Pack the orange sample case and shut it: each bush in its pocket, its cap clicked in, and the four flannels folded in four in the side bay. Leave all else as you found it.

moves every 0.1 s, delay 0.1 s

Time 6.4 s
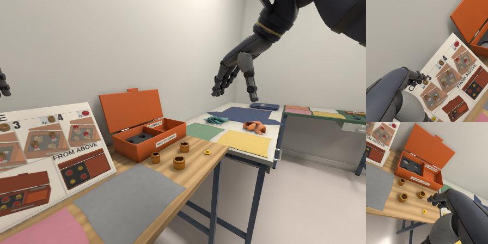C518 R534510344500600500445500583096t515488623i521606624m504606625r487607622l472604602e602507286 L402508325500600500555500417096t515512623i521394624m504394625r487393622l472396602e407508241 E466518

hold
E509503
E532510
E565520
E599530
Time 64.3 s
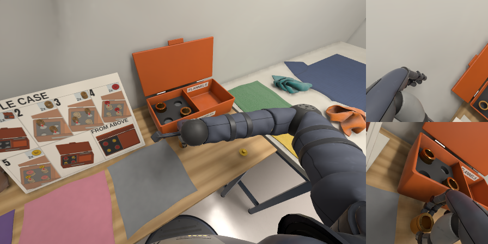C550 R502624331501600500485500599033t515520624i524567626m506569625r490540566l479539560e586577317 L455496363500600500514500401096t515512623i521394624m504394625r487393622l472396602e423496285 E492550

Rt502519496i498493497m499490497r500500497l501500497
Rt502520496i499492498
Rr500500497l501500497
Rr500500497
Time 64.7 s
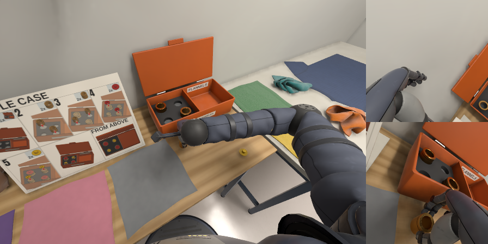C550 R502624331501600500485500599030t515522624i524567625m506568625r490540563l479539557e586577317 L455496363500600500514500401096t515512623i521394624m504394625r487393622l472396602e423496285 E492550

Rt501518496l500500498
Rr500500497l500500498
hold
Rr500501497l500501498
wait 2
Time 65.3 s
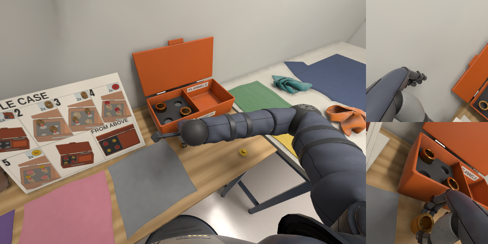C550 R502624331501600500485500599030t515522624i524567625m506568625r491541558l479540553e586577317 L455496363500600500514500401096t515512623i521394624m504394625r487393622l472396602e423496285 E492550

Rr499501498l500501499
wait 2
R500493500500501500500r500502499l500501499
R500485500e499491504
R500476500500502500500e498485506
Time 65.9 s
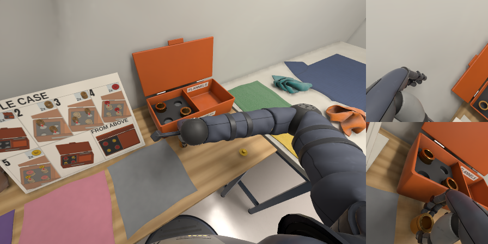C550 R502621331501600500486500599030t515522624i524567626m506568625r490543556l478542551e586575317 L455496363500600500514500401096t515512623i521394624m504394625r487393622l472396602e423495285 E492550

R499470500500502500500
R499467500500503500500
R500466500500503500500
R500466500500503500500
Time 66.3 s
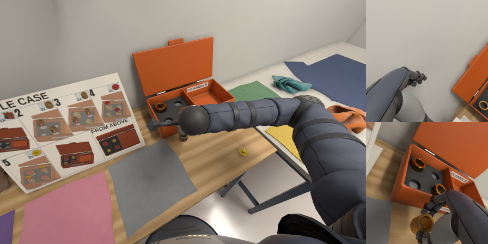C550 R502608331500600500490500600030t515522624i524567626m506568625r490543556l478542551e584569320 L455496363500600500514500401096t515512623i521394624m504394625r487393622l472396602e423496285 E492550

R499467502500503500500e494476507
R498470510500504500500e495465507
R497474521500506500500t500518495m501491497e497460506
R496484532500507500500e496473504
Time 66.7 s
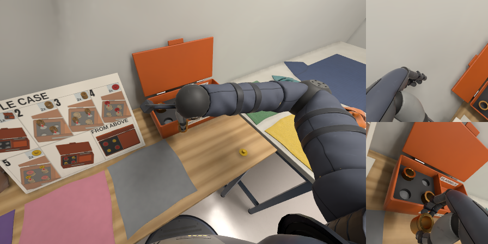C550 R501596335500600500497500600030t515522624i524567626m506568625r490543556l478542551e582557322 L455496363500600500514500401096t515512623i521394624m504394625r487393622l472396602e423496285 E492550

R494493539500508500500e493489503
R494498543500509500500e489496504
R494499544500509500500 Le499500500
R494500543501508500500
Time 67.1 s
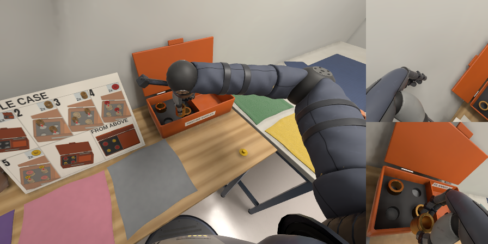C550 R499594353501600499509501600030t514522624i524567625m507568625r490543556l478542551e577552324 L455495363500600500514500401096t515512623i521394624m504394625r487393622l472396602e423495285 E492550

R494498544501508500500
R494500543501508500500
R494499542501508500500
R495500538501507500500
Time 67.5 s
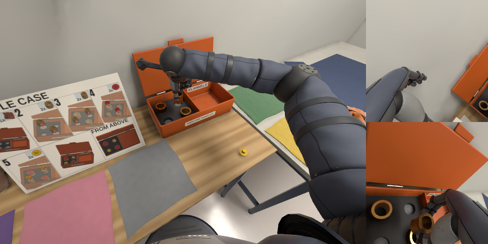C550 R496594371501600500521500598030t514522624i524567625m507568625r490543556l478542551e569553325 L455496363500600500514500401096t515512623i521394624m504394625r487393622l472396602e423496285 E492550

R496501532501507501500
R497504524501505501500
R498509515501503500500
R499513508t502518496
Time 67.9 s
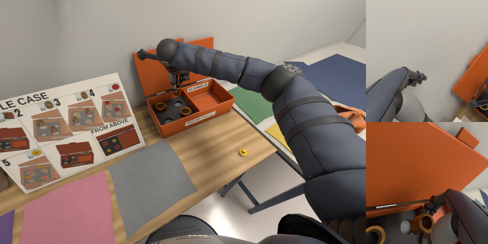C550 R495597382500600500528500596030t514522624i524567625m507568625r490543556l478542551e562554326 L455496363500600500514500401096t515512623i521394624m504394625r487393622l472396602e423496285 E492550

R500515503
R500515501
R500516499
R500516500
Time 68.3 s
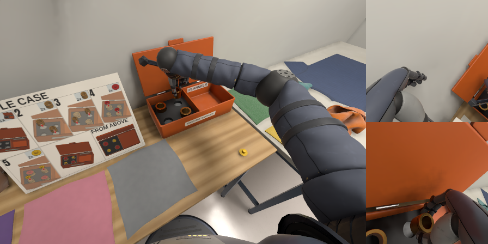C550 R495603383501600500528500596030t515522624i524567626m507568625r490543556l478542551e562557326 L455496363500600500514500401096t515512623i521394624m504394625r487393622l472396602e423496285 E492550

R500516500
R500515499
R500512499
R500507499
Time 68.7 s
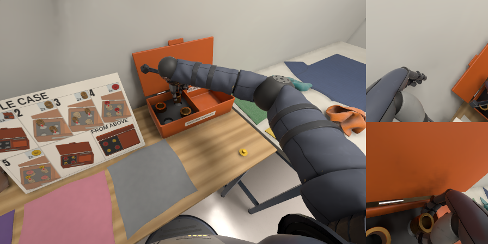C550 R495610383501600500528500596030t515522624i524567626m507568625r490543556l478542551e562561326 L455496363500600500514500401096t515512623i521394624m504394625r487393622l472396602e423496285 E492550

hold
R500499500
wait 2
R501500499
R502501499
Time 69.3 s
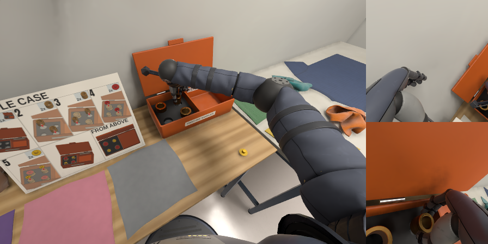C550 R495611383501600500528500596030t515522624i524567626m507568625r490543556l478542551e562562325 L455496363500600500514500401096t515512623i521394624m504394625r487393622l472396602e423496285 E492550

R502501500
R502501500
Rt503518496m499490496
hold
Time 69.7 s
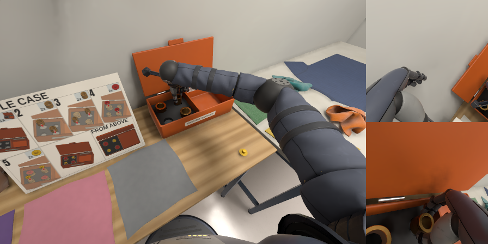C550 R496612383501600500528500596030t515522624i524567626m507568625r490543556l478542551e563562325 L455496363500600500514500401096t515512623i521394624m504394625r487393622l472396602e423496285 E492550

hold
R500500499
R500501499
R500502500
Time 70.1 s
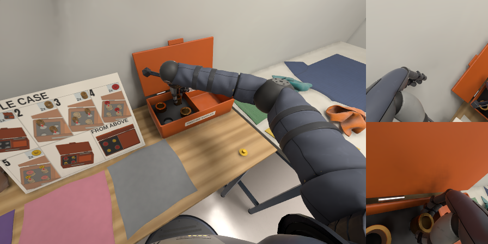C550 R496612383501600500528500596030t516522624i524567626m507568625r490543556l478542551e563562325 L455496363500600500514500401096t515512623i521394624m504394625r487393622l472396602e423496285 E492550

R500502500
hold
R500501499
R500502499t500518496i498491498
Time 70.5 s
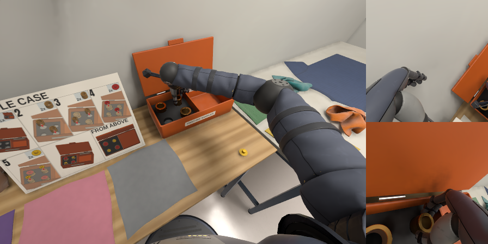C550 R496613383501600500528500596030t516522624i524567626m507568625r490543556l478542551e563563325 L455496363500600500514500401096t515512623i521394624m504394625r487393622l472396602e423496285 E492550

R500502500
hold
hold
R500499499
hold
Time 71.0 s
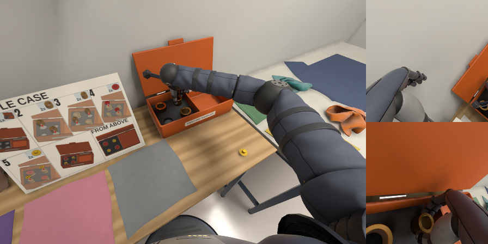C550 R496614383501600500528500596030t515522624i524567626m506568625r490543556l478542551e562563325 L455496363500600500514500401096t515512623i521394624m504394625r487393622l472396602e423496285 E492550

hold
R500500500
R500502500
R500503500
R500502500
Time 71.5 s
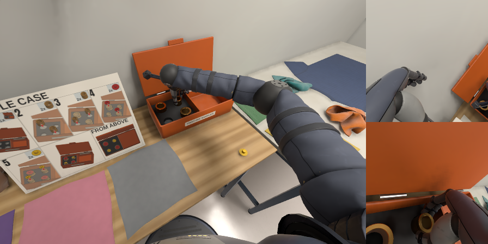C550 R496615383501600500528500596030t515522624i524567626m506568625r490543556l478542551e562564325 L455496363500600500514500401096t515512623i521394624m504394625r487393622l472396602e423496285 E492550

R500501499
hold
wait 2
R500499500t500509499i500496499m500495499
Rt500501500i500499500m500499500
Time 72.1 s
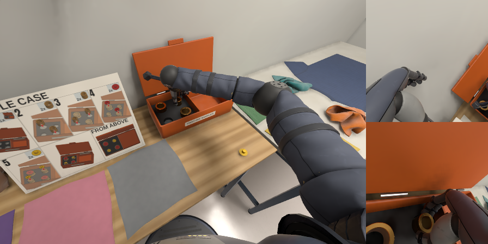C550 R496616383501600500528500596030t515522624i524567626m506568625r490543556l478542551e562564325 L455496363500600500514500401096t515512623i521394624m504394625r487393622l472396602e423496285 E492550

Rt500499500i500502500m500502500
Rt500498500i500503500m500503500
Rt500497500i500504500m500504500
Rt500493500i500510500m500508500r500499502l500499501
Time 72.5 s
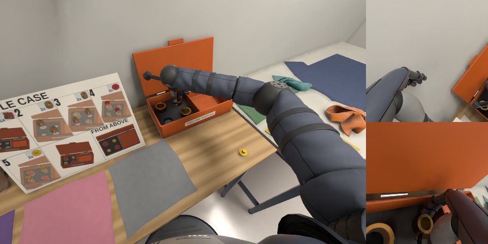C550 R496615383501600500528499596035t515519625i524569626m507570625r490543556l478542551e562564325 L455496363500600500514500401096t515512623i521394624m504394625r487393622l472396602e423496285 E492550

Rt500495500i500508500r500497503l500500503
Rt500499500r500498506l500499503
Rr500499504l501498506
Rm500502500
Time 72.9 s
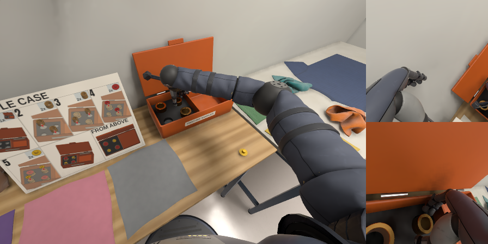C550 R495615383501600500528499596047t515515625i524577626m507576625r490540560l478541554e562564325 L455496363500600500514500401096t515512623i521394624m504394625r487393622l472396602e423496285 E492550

Rr500501504l500500503
Rl500500502
Rm499502500r500500502
Rm499503500r500500502
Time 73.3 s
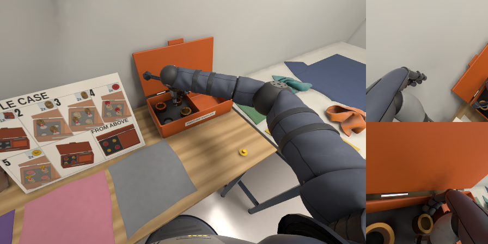C550 R495615383501600500528499596046t515516625i524578626m506576625r490541565l478540559e562564325 L455496363500600500514500401096t515512623i521394624m504394625r487393622l472396602e423496285 E492550

Rr500499501
Rl501500501
Li501500500r500508501l500501501
Li502500500m501500500r500538496l502520507
Lm502500500r502563471l505552499
Li502500500r502555450l507563471
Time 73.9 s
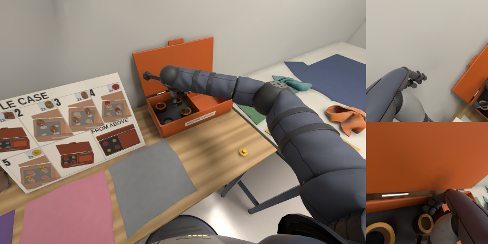C550 R495615383501600500528499596046t515516625i524578626m506577625r490540566l479539560e562564325 L455496363500600500514500401096t515512623i522395624m504394625r487418621l473407607e423496286 E492550

Lr502528451l505543452
Lr501505472l502514460
Ll501500484
Rm500503501 Lr500499497l501500498
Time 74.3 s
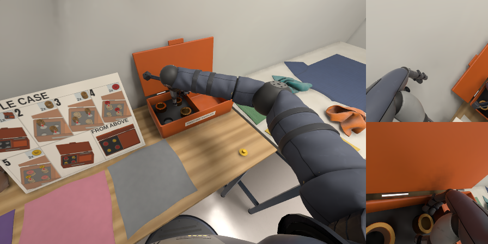C550 R495615383501600500528499596047t515516625i524578626m506577625r490540566l479539560e562564325 L455496363500600500514500401096t515512623i524395624m506394625r490460568l478461563e423496286 E492550

R502497501 L500503498t500492501i500511501m500508500r500500498l500500497
R502492501 L498509495500499500500t500488501i500515501m500512500
R501485501 L495517491t500488501i500513500m500512500
R500479500 L493523487500499500500t500488500i500511500m500512500
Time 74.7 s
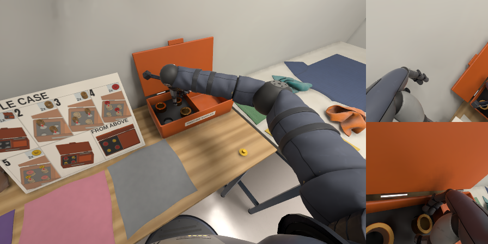C550 R496613383501600500528499596047t515516625i524578626m507578626r490540566l479539560e562563325 L454498362500600500515500401083t515503624i524407626m506403625r490460566l478461560e417497285 E492550

R500476499 L491527485500498500500t500488500i500505500m500512500l501500500
R499474499m500499500 L491528484t500494500i500506500m500510500
R500475499m500498500 L491528483499498500500t500495500i500504500m500505500e472511490
R501476498 L490528483499497500500t500495500
